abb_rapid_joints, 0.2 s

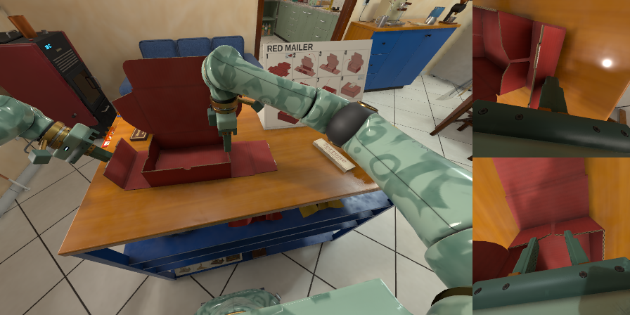R joints 91 15 -70 84 125 -133 26, 543 -54 79, 2 0 -100, -100 5 -2, 44. L joints 87 56 -76 78 145 -95 44, 558 287 48, -3 -59 -80, 3 80 -60, 0. Torso joints 246. Base. Head -11 49. Camera 180 -14 418, 65 -13 -75, -19 -98 0
T_ROB_R: MoveAbsJ [90.9,15.2,-70.0,83.9,125.3,-132.8,26.5], vmax, fine, tool0;
T_ROB_R: g_MoveTo 43.8;
T_ROB_L: MoveAbsJ [86.8,56.3,-75.9,78.1,145.3,-94.8,43.6], vmax, fine, tool0;
T_ROB_L: g_MoveTo 0.0;
Set_torso [246.3];
Set_base [0.0,0.0,0.0];
Set_head [-10.9,48.7];

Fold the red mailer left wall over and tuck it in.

T_ROB_R: MoveAbsJ [89.4,15.0,-69.8,83.0,124.0,-132.4,25.3], vmax, fine, tool0;
T_ROB_R: g_MoveTo 46.1;
T_ROB_L: MoveAbsJ [87.5,55.7,-76.0,79.4,144.9,-94.3,45.4], vmax, fine, tool0;
Set_base [0.0,-0.1,0.0];
